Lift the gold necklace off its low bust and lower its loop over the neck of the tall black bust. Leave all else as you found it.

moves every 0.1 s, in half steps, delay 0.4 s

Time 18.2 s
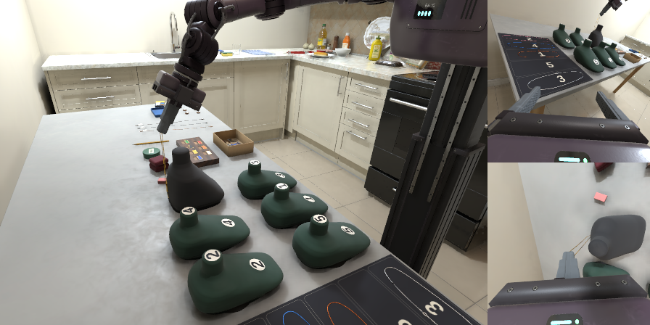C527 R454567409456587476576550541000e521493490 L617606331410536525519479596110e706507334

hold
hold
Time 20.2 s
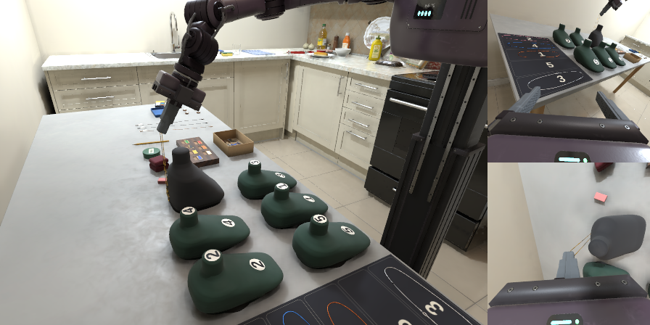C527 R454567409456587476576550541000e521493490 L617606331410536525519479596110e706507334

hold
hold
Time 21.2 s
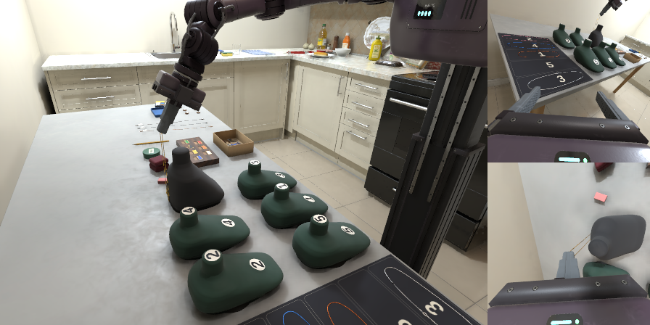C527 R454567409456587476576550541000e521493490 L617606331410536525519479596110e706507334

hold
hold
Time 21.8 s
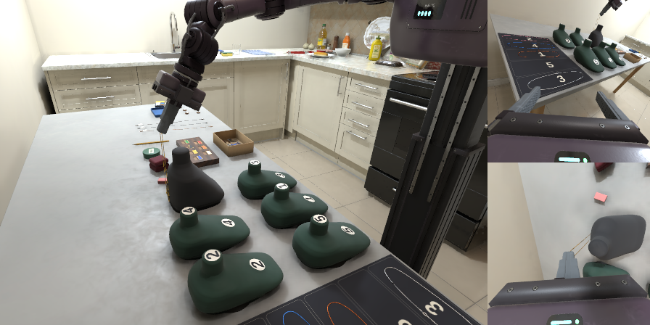C527 R454567409456587476576550541000e521493490 L617606331410536525519479596110e706507334

hold
hold
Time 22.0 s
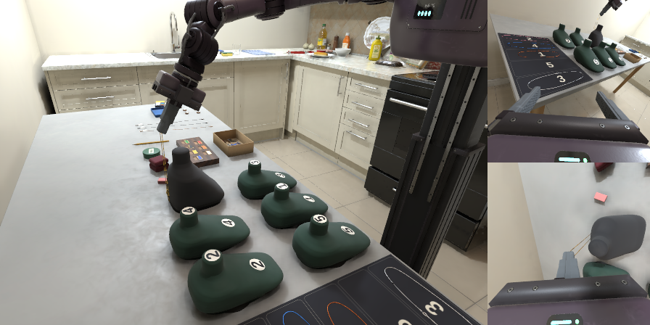C527 R454567409456587476576550541000e521493490 L617606331410536525519479596110e706507334

R508512505
R513526509500498500500
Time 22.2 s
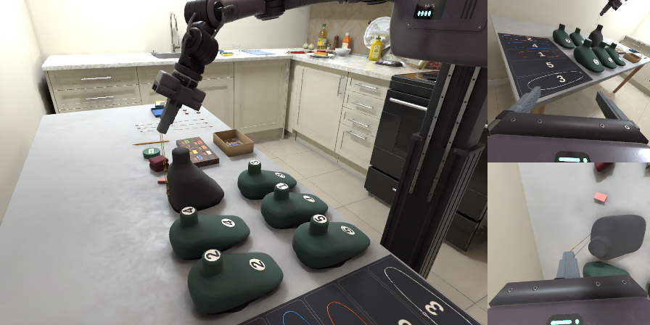C527 R454567409456587476576550541000e521493490 L617606331410536525519479596110e706507334

R515534511
R515532511500498500500
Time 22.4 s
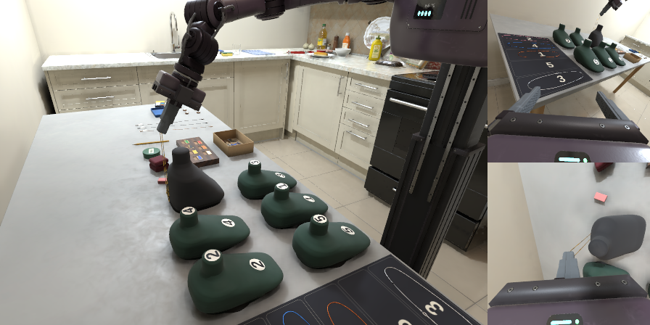C527 R454567409456587476576550541000e521493490 L617606331410536525519479596110e706507334

R521530514500498500500
R525522516500498500500
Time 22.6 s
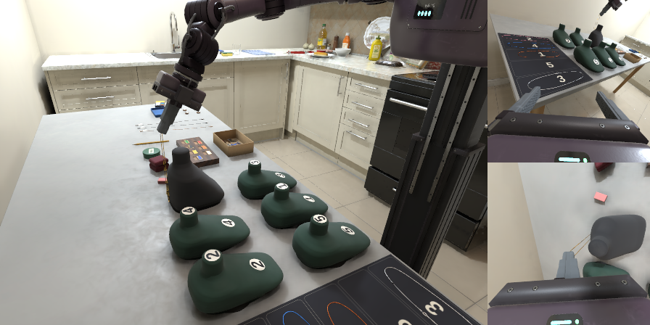C527 R454568409456587476576550541000e521493490 L617606331410536525519479596110e706507334

R530514519
R532506519
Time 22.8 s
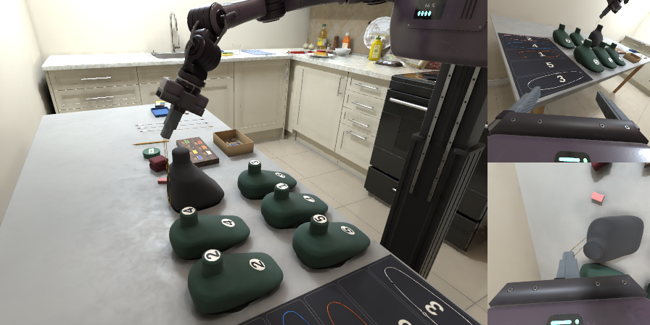C527 R456571410456587476576550542000e522495492 L617606331410536525519479596110e706507334

R534504521
R534504521
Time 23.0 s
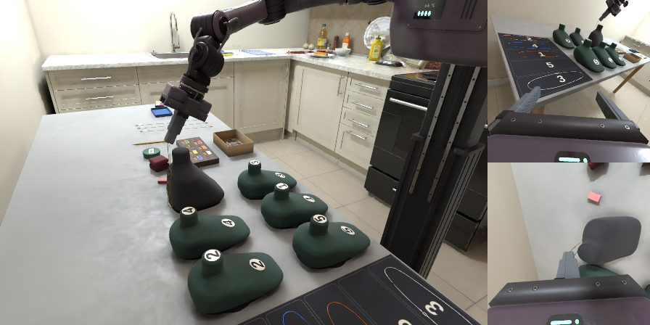C527 R458575411457587476576550542000e522496493 L617606331410536525519479596110e706507334

R534508519
R530514519
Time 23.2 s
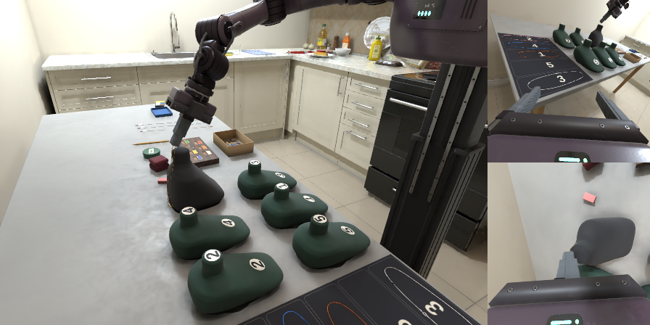C527 R461577413457587476575550543000e523496496 L617606331410536525519479596110e706507334

R527522517
R525528514
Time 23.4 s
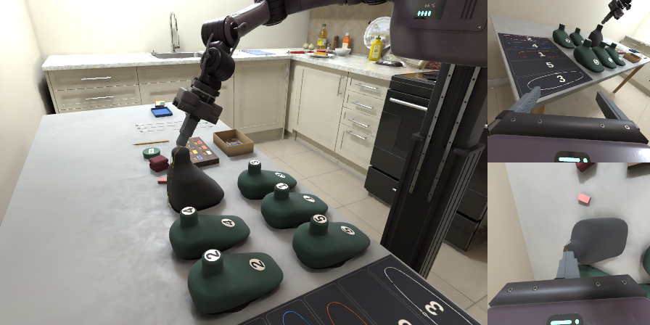C527 R464577415457587476575550543000e524496499 L617606331410536525519479596110e706507334

R525534516502500498500
R525536516502500496500
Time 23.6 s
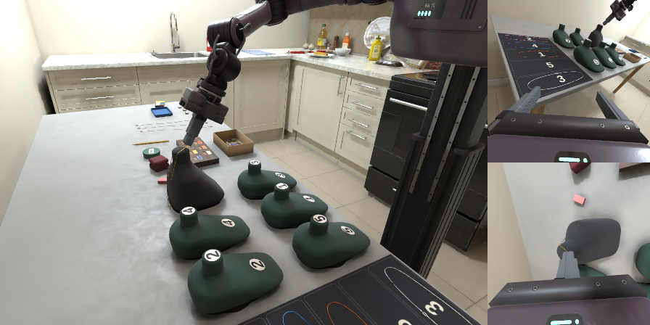C527 R468578417457587475575550543000e525496502 L617606331410536525519479596110e706507334

R525542514503498492500
R525544514503500492500
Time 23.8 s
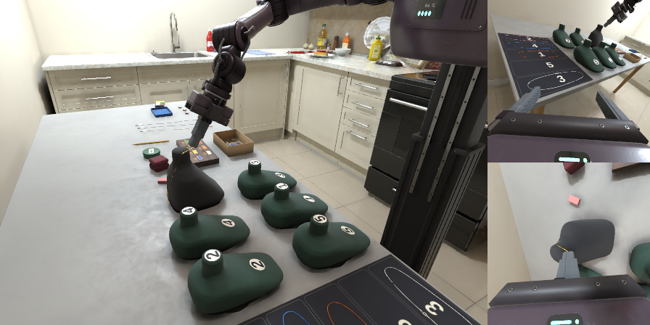C527 R471581419457587476575550543000e526497504 L617606331410536525519479596110e706507334

R525544514505500494500
R523542512505500494500
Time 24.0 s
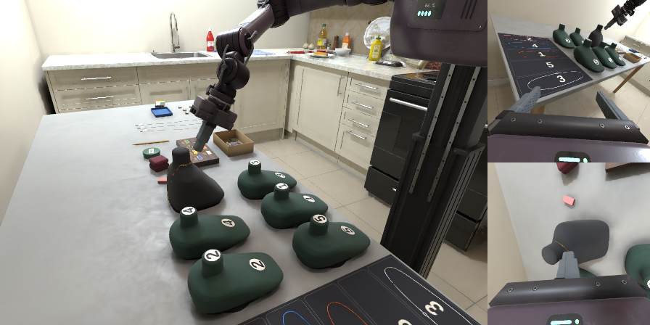C527 R474585421457587476576549543000e527499505 L617606331410536525519479596110e706507334

R519538510e501508490
R517538508
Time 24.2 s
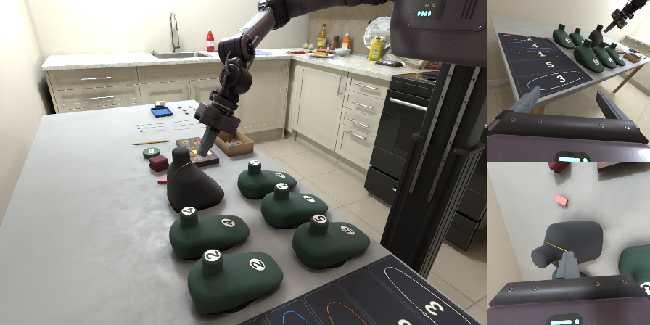C527 R476589422460589477577546544000e527499505 L617606331410536525519479596110e706507334

R513534507
R512528505
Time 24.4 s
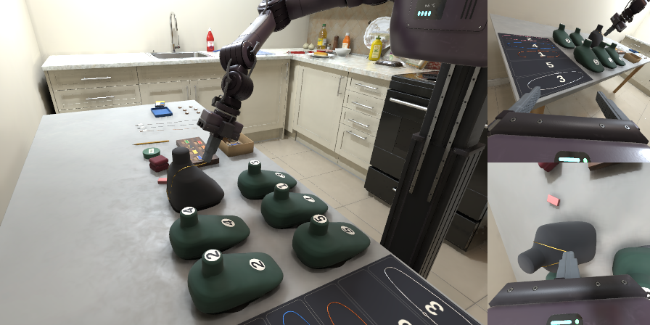C527 R479594423462590478578544545000e527501505 L617606331410536525519479596110e706507334

R506514503
R504504502
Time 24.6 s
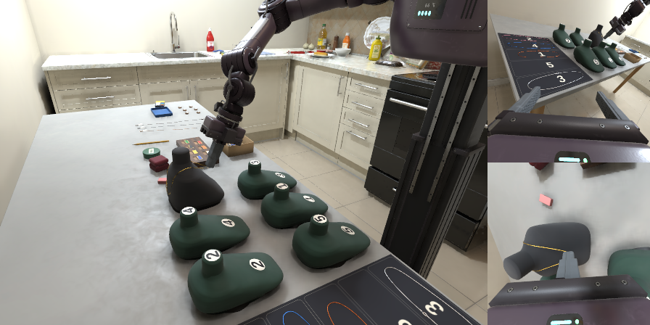C527 R481599424463591479579542545000e528502504 L617606331410536525519479596110e706507334

hold
hold
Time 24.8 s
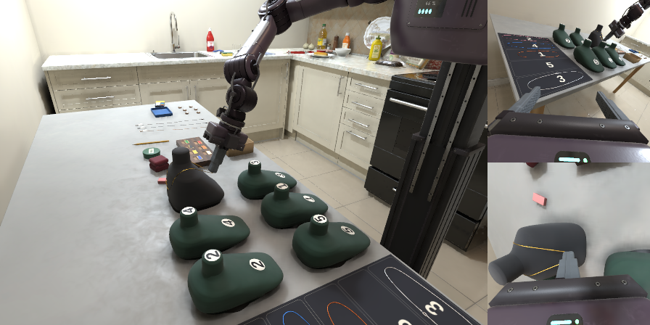C527 R482603425463591479579542545000e528503504 L617606331410535525519479596110e705507335

hold
hold
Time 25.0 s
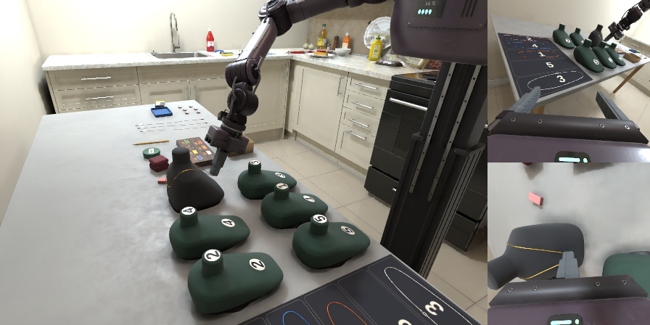C527 R483605425463591479579542545000e528504503 L617606331410536525519479596110e705507335

hold
hold
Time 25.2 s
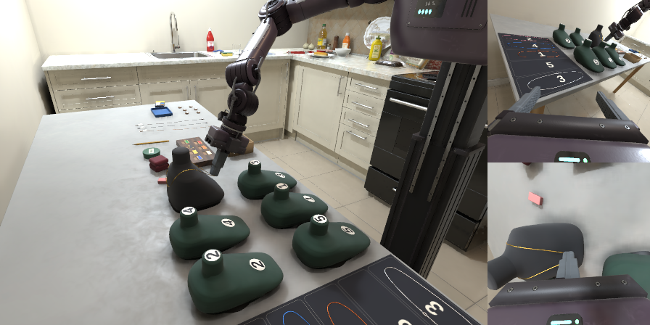C527 R483605425463591479579542545000e528504504 L617606331410536525519479596110e705507335

hold
hold
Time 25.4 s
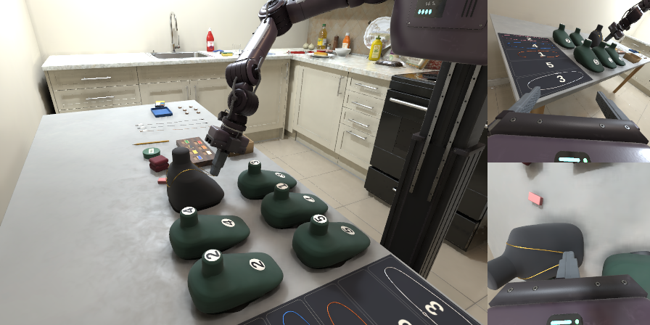C527 R483605425463591479579542545000e528504504 L617606331410536525519479596110e705507335

hold
hold
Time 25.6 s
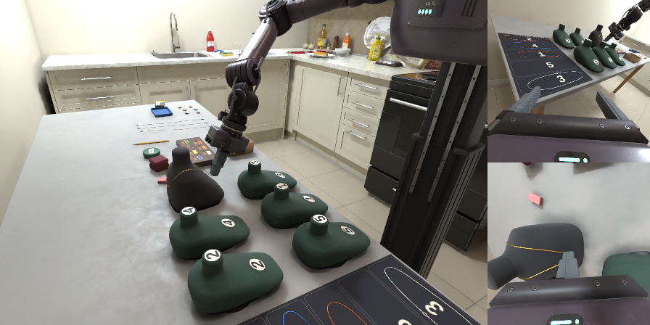C527 R483605425463591479579542545000e528504504 L617606331410536525519479596110e705507335

hold
hold
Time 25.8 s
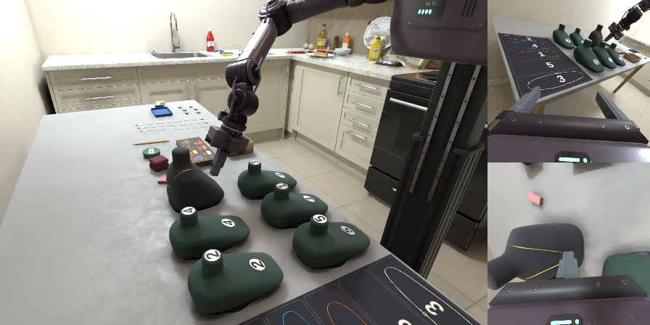C527 R483605425463591479579542545000e528504504 L617606331410536525519479596110e705507335

hold
hold
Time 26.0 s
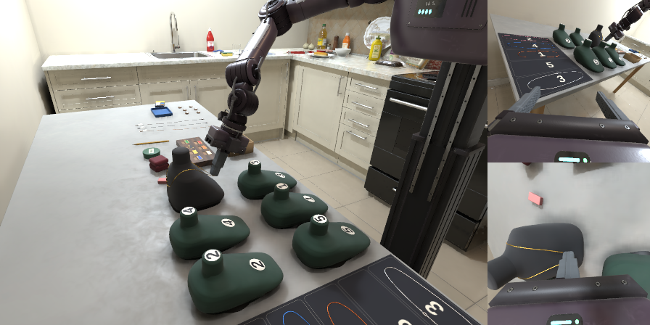C527 R483605425463591479579542545000e528504504 L617606331410536525519479596110e705507335

hold
hold
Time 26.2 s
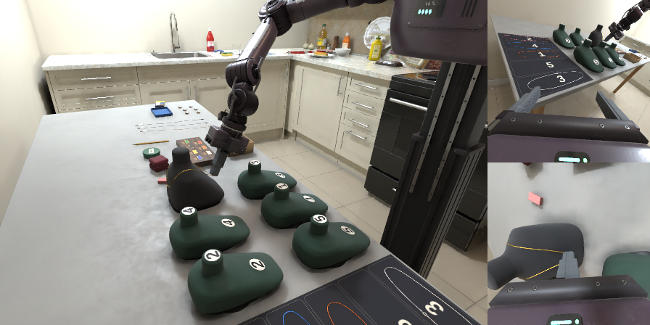C527 R483605425463591479579542545000e528504504 L617606331410536525519479596110e705507335

hold
R502500502500500500520
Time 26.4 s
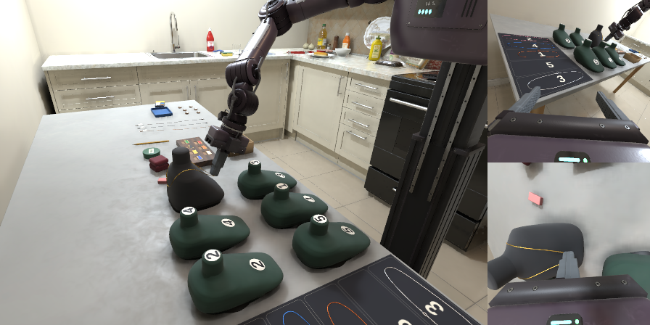C527 R483605425463591479579542545000e528504504 L617606331410536525519479596110e705507335

hold
hold
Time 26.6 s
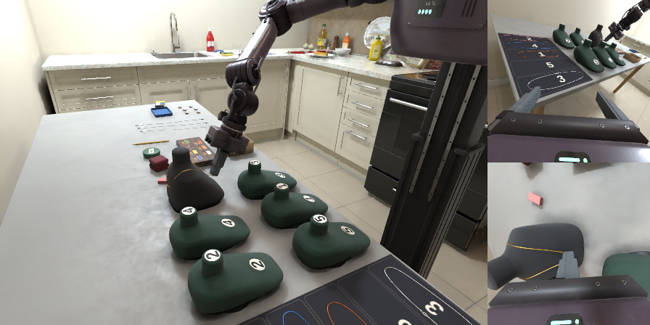C527 R483605425463591479579542545000e528504504 L617606331410536525519479596110e705507335

hold
hold
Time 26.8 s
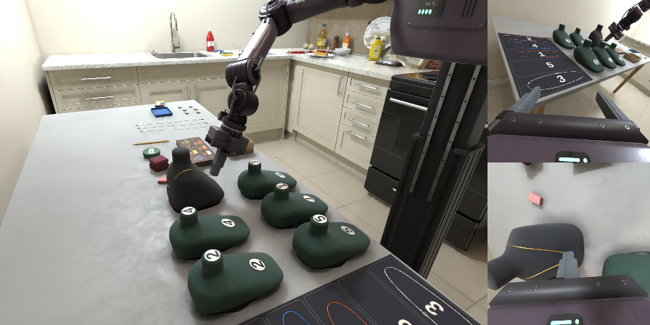C527 R483605425463591479579542545000e528504504 L617606331410536525519479596110e705507335

hold
R504492502
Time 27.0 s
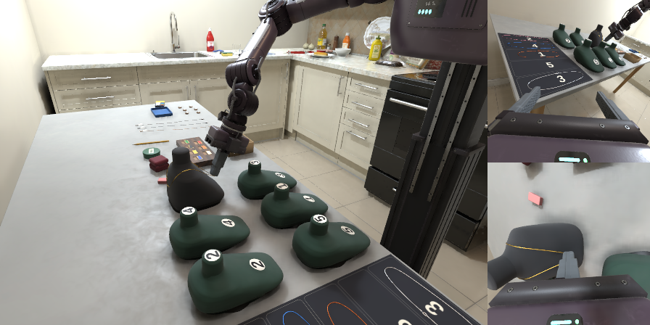C527 R483605425463591479579542545000e528504504 L617606331410536525519479596110e705507335

R509476507
R513460509500500500508
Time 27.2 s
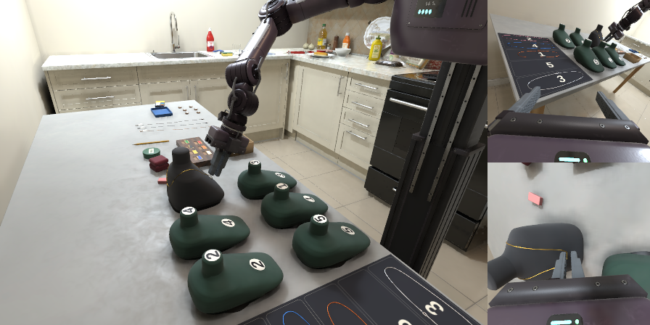C527 R483605425463591479579542545016e528504504 L617606331410536525519479596110e705507335

R517446512
R519434512500500500517
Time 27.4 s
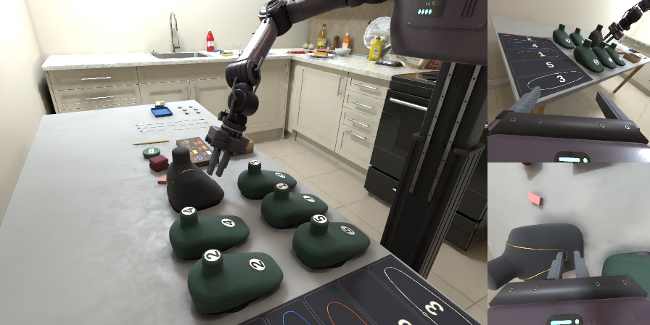C527 R483605425463591479579542545020e528504504 L617606331410536525519479596110e705507335

R519424512
R519418510500500500519
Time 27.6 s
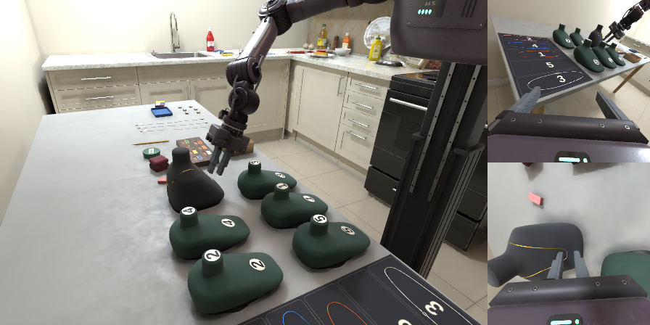C527 R484603425463591479579542545020e528503505 L617606331410536525519479596110e705507335

R517420510
R515430509500500498504
